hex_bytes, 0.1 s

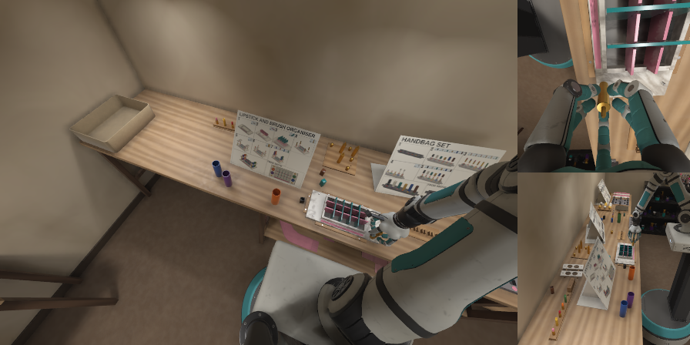R 504 801 227, 0 100 0, 98 0 20, 28, tips 0 -22 147, 21 -7 147, 13 18 147, -13 18 147, -21 -7 147. Base. Camera 1676, 0 83 55, 100 0 0

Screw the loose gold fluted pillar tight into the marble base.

8007FE7FA7F87F5578D24800800800800800800800800800800800800800800800800800800
